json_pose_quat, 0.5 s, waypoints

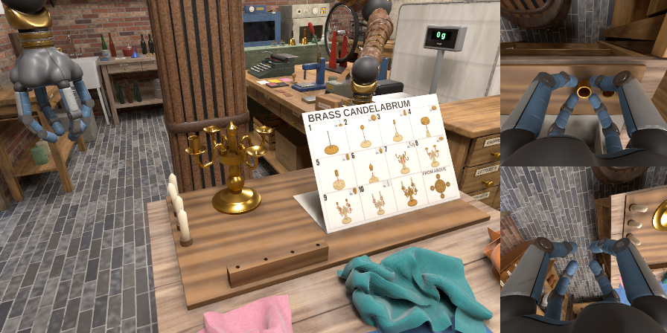R 487 -434 285, 0 0 -100, 81 58 0, 40, tips 0 -30 179, 30 0 179, 0 30 179, -30 0 179. L 438 400 54, 0 0 -100, -71 71 0, 38, tips 0 29 179, 29 -1 178, 0 -29 179, -28 0 179. Base. Camera 1278 -249 515, -86 27 -44, 32 95 -4
{"right": {"position": [0.487, -0.434, 0.285], "rotation": [0.001, -0.456, -0.890, 0.001], "gripper": 0.040, "thumb": [0.000, -0.030, 0.179], "index": [0.030, 0.000, 0.179], "middle": [0.000, 0.030, 0.179], "ring": [-0.030, 0.000, 0.179]}, "left": {"position": [0.438, 0.400, 0.054], "rotation": [0.002, 0.384, -0.924, -0.001], "gripper": 0.038, "thumb": [0.000, 0.029, 0.179], "index": [0.029, -0.001, 0.178], "middle": [0.000, -0.029, 0.179], "ring": [-0.028, 0.000, 0.179]}, "base": [0.000, 0.000, 0.000]}

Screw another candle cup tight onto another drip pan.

{"right": {"position": [0.487, -0.435, 0.285]}, "left": {"position": [0.438, 0.400, 0.051], "rotation": [0.001, 0.384, -0.923, -0.001], "gripper": 0.029, "thumb": [0.000, 0.025, 0.178], "index": [0.025, 0.000, 0.178], "middle": [0.000, -0.024, 0.179], "ring": [-0.023, 0.000, 0.179]}}
